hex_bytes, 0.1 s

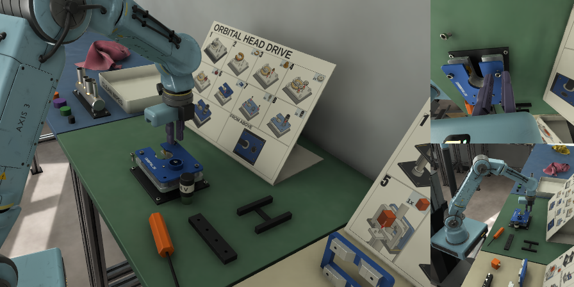R -63 466 794, 1 100 -1, 75 0 66, 16. Base. Camera 542, 3 52 85, 100 -5 0

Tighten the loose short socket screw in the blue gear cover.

8197FF7FF7F4803567C85800800800
